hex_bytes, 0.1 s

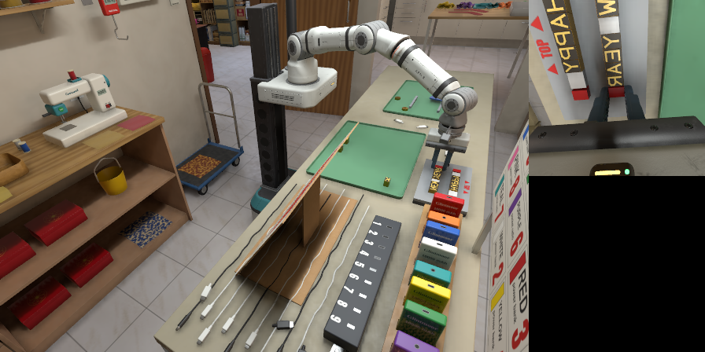R 534 607 812, 0 100 -1, -85 1 53, 22. Base. Camera 642, -5 59 80, 100 9 0

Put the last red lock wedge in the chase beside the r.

800800800800800800E1C800800800
